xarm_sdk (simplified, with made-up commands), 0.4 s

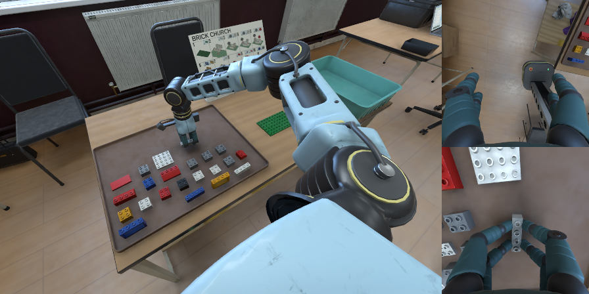R 531 -288 32, 0 -1 -100, 95 -32 0, 8, tips 19 -9 130, 19 15 131, -19 14 131, -19 -11 130. L 397 339 314, 0 0 -100, 0 -100 0, 112, tips 19 66 131, 19 -66 131, -19 -66 131, -19 66 131. Head -44 50. Camera 109 -53 557, 46 -45 -77, -70 -72 0
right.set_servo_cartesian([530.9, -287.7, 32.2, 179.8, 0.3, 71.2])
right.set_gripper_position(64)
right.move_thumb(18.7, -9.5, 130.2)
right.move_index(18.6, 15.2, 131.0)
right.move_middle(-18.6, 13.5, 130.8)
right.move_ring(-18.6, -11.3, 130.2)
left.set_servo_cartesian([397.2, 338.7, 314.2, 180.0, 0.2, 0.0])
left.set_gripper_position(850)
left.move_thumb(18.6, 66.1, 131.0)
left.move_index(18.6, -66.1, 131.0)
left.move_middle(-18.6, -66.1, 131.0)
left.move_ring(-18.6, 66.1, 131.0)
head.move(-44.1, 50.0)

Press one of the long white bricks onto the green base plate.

right.set_servo_cartesian([529.9, -287.0, 58.2, 180.1, 0.0, 71.3])
right.set_gripper_position(0)
right.move_thumb(18.6, 20.4, 110.1)
right.move_index(18.6, -29.3, 96.3)
right.move_middle(-18.6, -29.7, 96.9)
right.move_ring(-18.6, 28.8, 97.7)
left.set_servo_cartesian([396.9, 338.7, 314.3, 179.9, 0.1, 0.1])
